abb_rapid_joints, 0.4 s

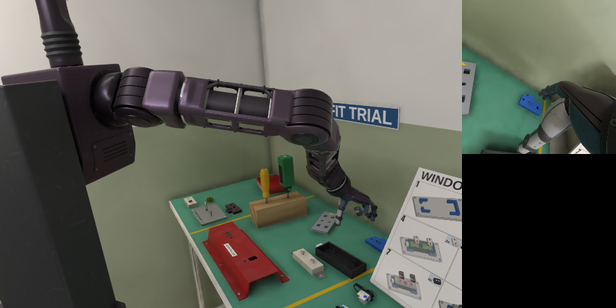R joints 54 74 -94 82 35 -46 101, 425 -519 97, 0 0 -100, 56 -83 0, 81, tips 12 -9 103, 20 89 104, 5 89 105, -8 34 56, -18 33 50. Torso joints 798. Base. Camera -399 -570 549, 86 43 -28, 41 -90 -11
MoveAbsJ [54.4,74.4,-94.3,82.3,34.6,-46.0,100.5], vmax, fine, tool0;
g_MoveTo 80.6;
Set_thumb [12.4,-9.3,103.4];
Set_index [20.3,88.7,104.3];
Set_middle [5.5,89.0,105.1];
Set_ring [-8.1,33.6,55.8];
Set_little [-17.8,32.6,49.8];
Set_torso [798.3];
Set_base [0.0,0.0,0.0];

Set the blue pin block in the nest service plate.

MoveAbsJ [54.5,74.4,-94.3,82.4,34.6,-46.2,100.5], vmax, fine, tool0;
Set_thumb [12.4,-9.4,103.3];
Set_index [20.0,89.4,104.2];
Set_middle [4.8,89.5,104.9];
Set_ring [-8.1,33.6,55.9];
Set_little [-17.3,32.6,49.3];
Set_base [-47.5,-87.8,6.2];
